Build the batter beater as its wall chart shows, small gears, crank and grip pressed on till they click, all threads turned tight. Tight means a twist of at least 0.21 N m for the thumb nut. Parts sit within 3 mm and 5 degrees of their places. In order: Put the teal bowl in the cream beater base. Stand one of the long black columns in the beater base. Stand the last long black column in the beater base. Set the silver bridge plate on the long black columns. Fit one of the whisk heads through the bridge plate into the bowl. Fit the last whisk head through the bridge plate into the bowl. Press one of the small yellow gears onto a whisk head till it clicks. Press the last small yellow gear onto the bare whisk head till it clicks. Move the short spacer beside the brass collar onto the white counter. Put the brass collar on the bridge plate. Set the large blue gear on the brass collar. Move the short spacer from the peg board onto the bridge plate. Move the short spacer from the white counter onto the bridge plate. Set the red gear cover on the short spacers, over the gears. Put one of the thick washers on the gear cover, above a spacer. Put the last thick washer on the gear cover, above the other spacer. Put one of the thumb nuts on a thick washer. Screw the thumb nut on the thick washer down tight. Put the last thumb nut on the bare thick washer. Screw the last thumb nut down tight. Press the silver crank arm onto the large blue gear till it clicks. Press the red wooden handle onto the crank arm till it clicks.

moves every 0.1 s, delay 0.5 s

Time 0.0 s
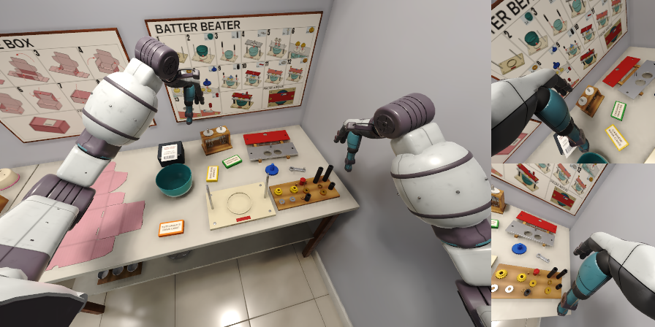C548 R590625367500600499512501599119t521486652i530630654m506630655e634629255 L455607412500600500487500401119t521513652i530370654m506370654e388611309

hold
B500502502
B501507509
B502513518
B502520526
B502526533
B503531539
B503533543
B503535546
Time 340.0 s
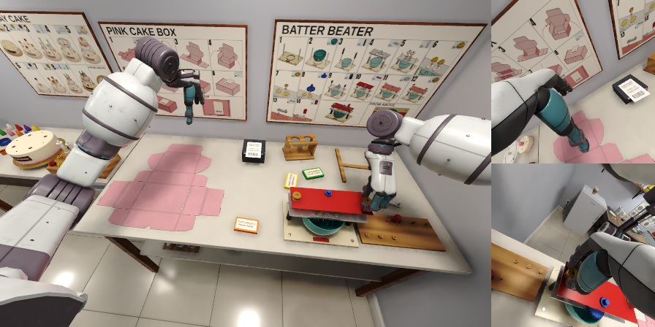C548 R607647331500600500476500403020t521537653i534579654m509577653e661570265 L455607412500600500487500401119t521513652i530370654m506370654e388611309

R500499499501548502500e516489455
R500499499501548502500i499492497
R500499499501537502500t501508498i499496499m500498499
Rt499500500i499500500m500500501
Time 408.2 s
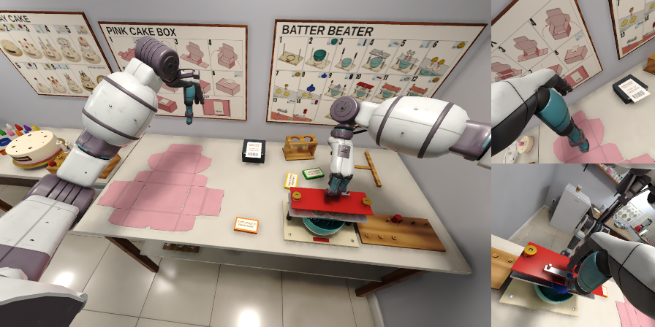C548 R579643343498600493472493404015t521538653i533574655m509575655e647565288 L455607412500600500487500401119t521513652i530370654m506370654e388611309

Rt500505500
hold
Rt501509497i499495498m500495498
Rt502519493i498490496m499490495
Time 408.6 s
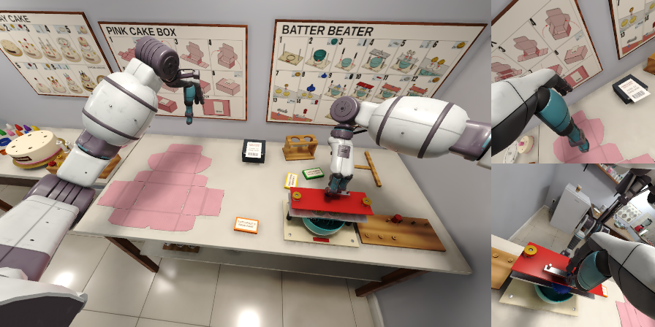C548 R579643343498600493472493404003t522544653i533567655m509568655e647566288 L455607412500600500487500401119t521513652i530370654m506370654e388611309

Rt503529487i497486493m498486492
Rt503526488i497487494
Rt502518492i497491496m500492496
Rt501509496i498495498m502498499
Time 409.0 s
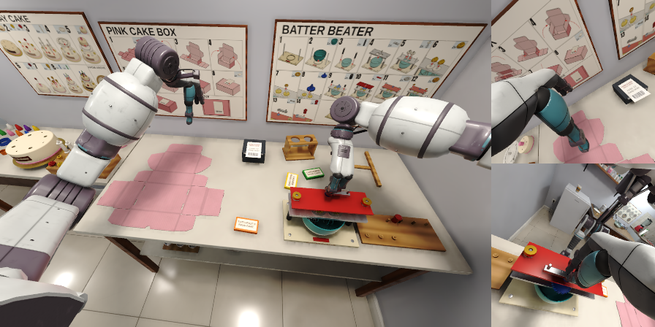C548 R579643343498600493472493404000t522549654i533565655m509565655e647566288 L455607412500600500487500401119t521513652i530370654m506370654e388611309

R500499500t500501499i499498500m502502501
Rt499497500i500501500m500504501
Rm500503501
Rt499498500
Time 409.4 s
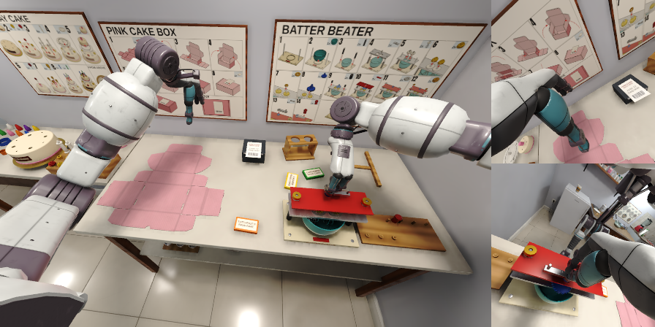C548 R579643343498600493472493404000t522555651i534563654m506559652e647566288 L455607412500600500487500401119t521513652i530370654m506370654e388611309

Rm500502501
Ri500499500
R500500501498500500500
R500500501495500500500t499501500
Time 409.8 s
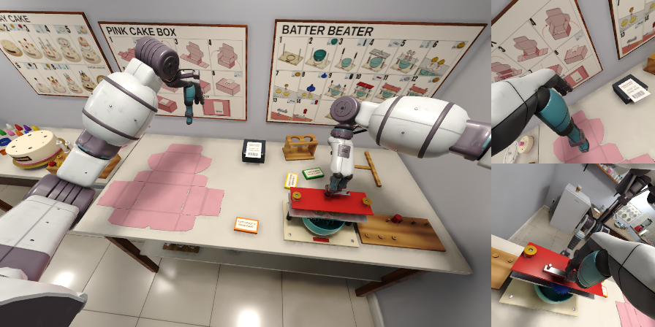C548 R579643343498600493472493404000t522552652i534564655m508562653e647565288 L455607412500600500487500401119t521513652i530370654m506370654e388611309

R500501502493500500500t501513495i498493497m499494497
R500502502492500499500t503527488i497487494m499487493
R500503502492500499500t504530486i496485493m499485492e490501510
R500503501494500500500t503521491i497490496m500490495
R500504501496500500500t502513494i497494497m499494497
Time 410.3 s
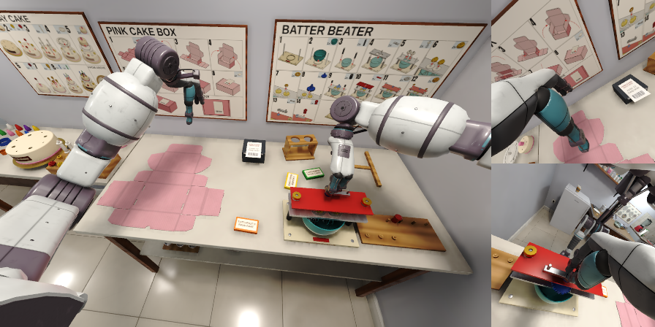C548 R579643343498600491472491405000t522550652i534564654m508564654e646566289 L455607412500600500487500401119t521513652i530370654m506370654e388611309

R501507500t500506497i498497499m497498499
R500509500t500498500i500500501m499502501
R500509500t499494501i500502501m500504502
R501512499t501508497i498494498m500497499
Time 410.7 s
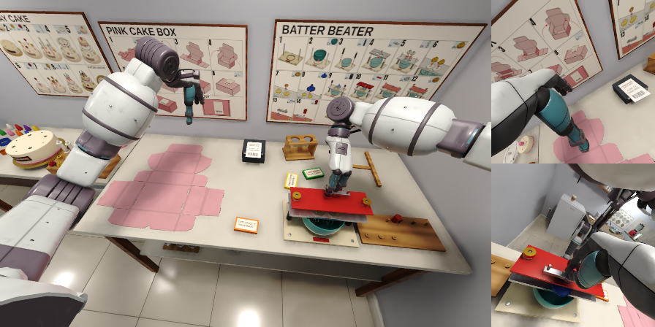C548 R579644343498598480472480406000t523555651i535562654m510561653e642567293 L455607412500600500487500401119t521513652i530370654m506370654e388611309

R501515500t503521491i496487494m499490495
R501515500t504528486i495483491m499486492
Ri495484492
Rt504524488
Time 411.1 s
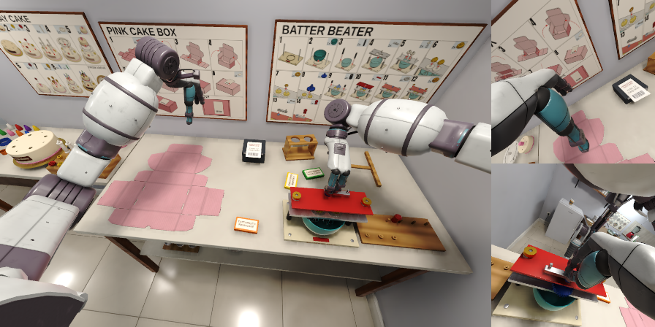C548 R579645344498597478472478407000t522555650i535565655m507562653e641568294 L455607412500600500487500401119t521513652i530370654m506370654e388611310

Ri492486494m497490495
Rt501523489i491484494m497489495
Rt501519491i492485494m497490496
Rt501515494i493486495m499492497
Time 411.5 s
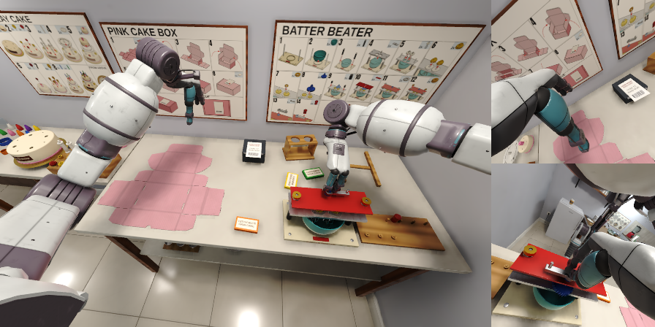C548 R579646344498597478472478407000t524559648i537562653m509559651e641569296 L455608412500600500487500401119t521513652i530370654m506370654e389611310

Rt501512495m500493498
R503512500t501512494i495488495m499495498
R503509499t500513493i496486494
R502504499t500510494i496488495m499496499
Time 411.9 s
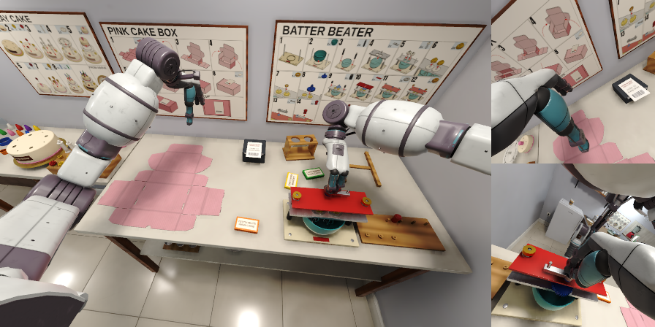C548 R579646344499597477471478407000t523561648i537564655m508558651e641569295 L455608412500600500487500401119t521513652i530370654m506370654e389611310

R501500500t500510494i496490495m499497499
R501497501t499506496i497493497m500499501
R500495500t499500499i499496499m500503502
R500495500t498497500i499497500m500503503
